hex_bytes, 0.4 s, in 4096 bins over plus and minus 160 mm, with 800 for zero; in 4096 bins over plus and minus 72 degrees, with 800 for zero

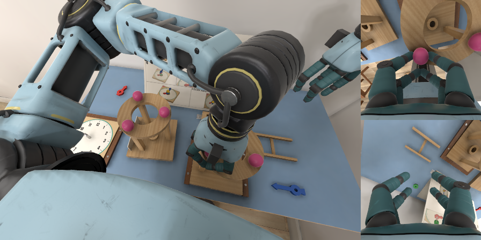R 343 267 258, 0 100 0, -94 0 -34, 40, tips 18 -29 131, 19 28 131, -19 27 130, -19 -28 131. L 64 314 94, -3 100 -7, 90 0 -43, 21, tips 19 18 131, 19 -19 131, -19 -5 126, -19 5 126. Head 21 58. Camera 517, 0 85 53, 100 0 0

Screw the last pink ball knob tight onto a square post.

7FE8027FF800800800A3580080080080080080080080080080080080084975B7F78717FBD81F0B800800800800800800800800800800800800800800
